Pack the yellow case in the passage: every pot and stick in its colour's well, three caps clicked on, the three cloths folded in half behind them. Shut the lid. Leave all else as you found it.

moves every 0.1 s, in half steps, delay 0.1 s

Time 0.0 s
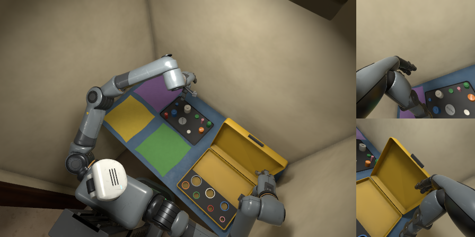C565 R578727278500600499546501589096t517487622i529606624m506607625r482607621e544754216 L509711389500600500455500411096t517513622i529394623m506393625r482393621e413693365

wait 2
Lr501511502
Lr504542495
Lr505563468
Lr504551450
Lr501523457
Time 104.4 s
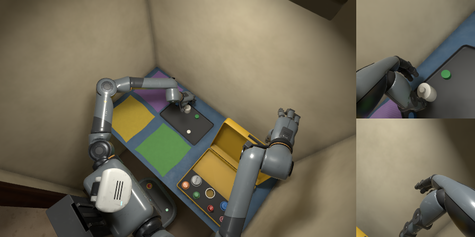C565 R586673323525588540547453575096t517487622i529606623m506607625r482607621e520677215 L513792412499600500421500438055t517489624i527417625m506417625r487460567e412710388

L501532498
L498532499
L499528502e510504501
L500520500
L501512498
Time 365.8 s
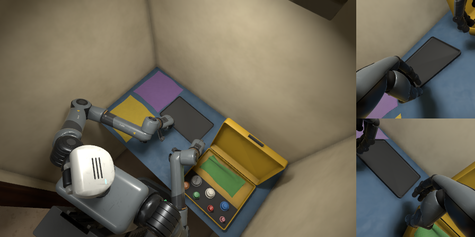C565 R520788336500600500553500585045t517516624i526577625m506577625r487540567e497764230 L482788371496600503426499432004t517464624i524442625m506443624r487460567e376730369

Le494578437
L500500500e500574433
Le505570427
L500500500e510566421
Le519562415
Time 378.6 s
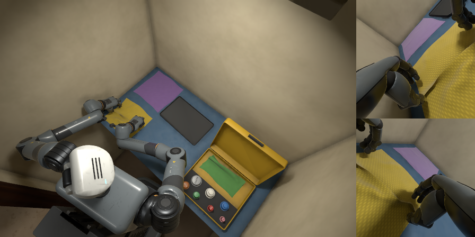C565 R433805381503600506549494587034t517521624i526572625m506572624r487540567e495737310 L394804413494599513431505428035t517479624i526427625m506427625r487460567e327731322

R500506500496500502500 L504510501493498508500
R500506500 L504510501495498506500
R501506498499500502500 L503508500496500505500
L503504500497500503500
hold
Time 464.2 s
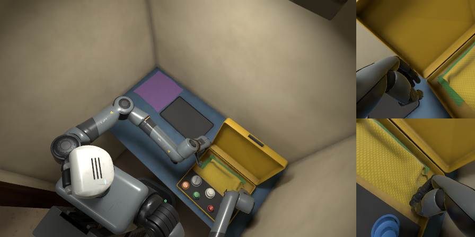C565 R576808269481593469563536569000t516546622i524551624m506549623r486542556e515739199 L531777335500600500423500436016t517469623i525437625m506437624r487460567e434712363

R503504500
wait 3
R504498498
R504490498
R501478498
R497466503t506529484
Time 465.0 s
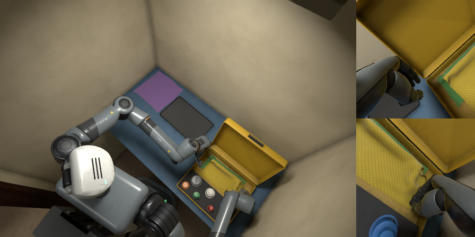C565 R577808269481593469563536569000t516546622i524552625m506549623r486542556e515739198 L531778335500600500423500436016t517469623i525437625m506437624r487460567e434712363

R494460510504500498500
R491460516505498497500
R489466522507498495500
R486470528510498495500
R485472529511498496500
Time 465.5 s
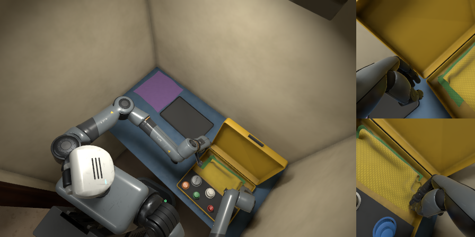C565 R575797273484595473564531571000t516546622i524552625m506549623r486542556e514738197 L531778335500600500423500436016t517469623i525437625m506437624r487460567e433712363

R483472528510498495500
R484470531511498494500
R484470531511498494500
R485472529511498496500
R485472529511498496500
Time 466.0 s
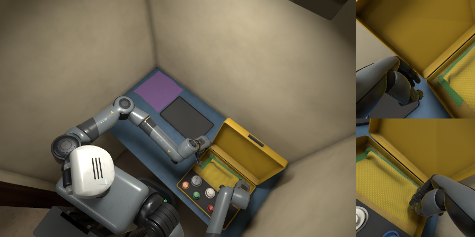C565 R571790280489598482564521574000t516546622i524552625m506549623r486542556e512738196 L531778335500600500423500436016t517469623i525437625m506437624r487460567e434712363

R485472529511496494500
R484472531511496494500
R483474528510498495500e500500500
R486476525508498497500
R491482519507498498500
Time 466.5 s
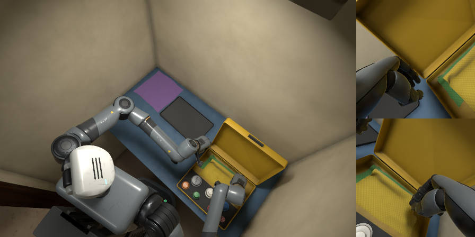C565 R567782289495600492562510578000t516546622i524552625m506549623r486542556e511739196 L531778335500600500423500436016t517469623i525437625m506437624r487460567e434712363

R494488513504500498500
R496494507504500498500
hold
R498500499500500500500
hold
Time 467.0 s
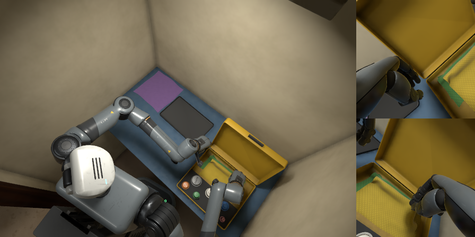C565 R566780292496600495562506578000t516546622i524552625m506549623r486542556e510740197 L531778335500600500423500436016t517469623i525437625m506437624r487460567e434712363

hold
hold
hold
R500500500
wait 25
Le495522496
Le485558487
Le479578479
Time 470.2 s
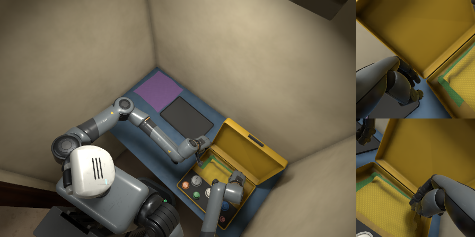C565 R566780292496600495562507578000t516546622i524552625m506549623r486542556e510740197 L531778335500600499423500436016t517469623i525437625m506437624r487460567e432717362

L500500500e480582469
L500498500e481580462
Le483576453
L500500500e485572447
Le488566441
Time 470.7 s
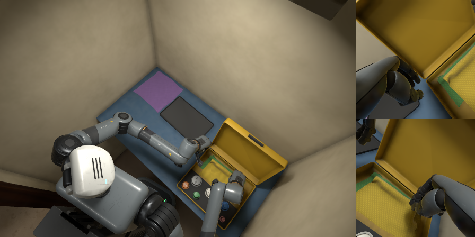C565 R566780292496600495562507578000t516546622i524552625m506549623r486542556e510740197 L531777334500600499423499436016t517469623i525437625m506437624r487460567e427738352

L500500500e489562437
Le493554432
L499500502e495536451
Le499516477
hold
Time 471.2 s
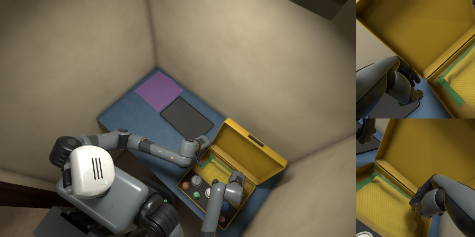C565 R566780292496600495562507578000t516546622i524552625m506549623r486542556e510740197 L531778334500600499423499437016t517469623i525437625m506437624r487460567e425749339

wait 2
R500500500
hold
R499500502t505527485i499484492m500489493 L499500502t500505500i500495500m500495500
R493498508t503511494i500498498m500501498r500499503 L495500506t500510500i501490500m500490500
R488496516t501484501i501513501m500516502r500500506 L488498514t500515500i501485500m500485500
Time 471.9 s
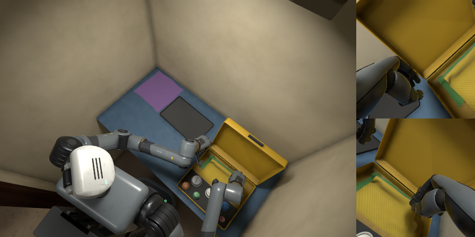C565 R566780292496600495562507578000t516546622i524552625m506550623r486542556e510740197 L531778335500600500423500437021t517472623i525434625m506434624r487460567e425749339

R480494525t500469502i502524500m500527502r500500507 L479496524501498498500
R472492534501498498500t500471503i502520501r500499506 L472494534
R463490545t500481500i501515499m500515500r500499504 L463494545e465498533
R458488554501498498500t500492500r500499503 L458492551e459486549
R454488558501498498500r500499502 L454490555e456496535
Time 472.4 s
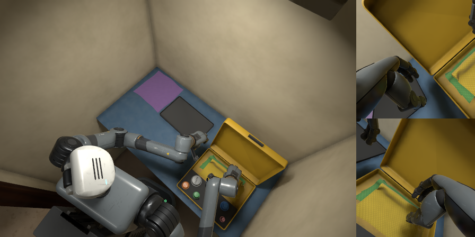C565 R559778301497600496561505579044t517517624i526577625m506578624r487541565e513743202 L524776343501600500423501436047t517485623i526421625m506421624r487460567e416749346

R452486561503498500500i500501500 L451490558500498500500e454506519
R452486561503498500500 L451492558
R453486560501496498500 L451490558502498501500
R453488563501496498500 L450490560
R453488563 L450492560499498502500
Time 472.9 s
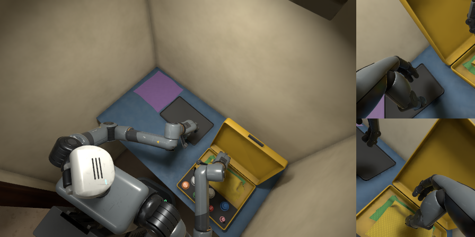C565 R548775316498600497560504580049t516514624i526579624m506579624r487540567e518748211 L512774357501600501424501435047t517485623i526421625m506421624r487460567e406750350

R453488563503498500500 L452492561
R452488561 L453490560500498500500
R452488561503498500500 L453492560
R453488563503498497500 L453492560
R453490565501498498500 L452494561502498501500e456486517
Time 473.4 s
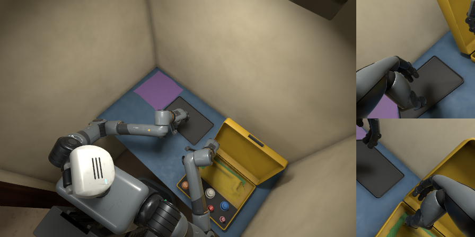C565 R535772332499600499559502581049t516514624i526579625m506579624r487540567e522753228 L499771373501600500425501434047t517485623i526421625m506421624r487460567e394749354

R456492565502498501500 L453494560
R456494565503498503500 L454494561502498501500
R456496565 L457496561
R457496564502498501500 L457498561502498501500
R459496565503498503500 L456498562502498501500
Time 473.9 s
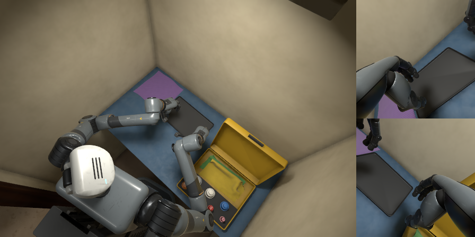C565 R523770350499600500557500582049t516514624i526579625m506579624r487540567e523757247 L487770390500600501426501433047t517485623i526421625m506421624r487460567e383746357

R458498567 L455498564502498501500
R458498567503498503500 L457498564502498501500
R458498567 L457498564503498503500
R458498567502500504500 L457498564
R458498567 L456498562502498501500
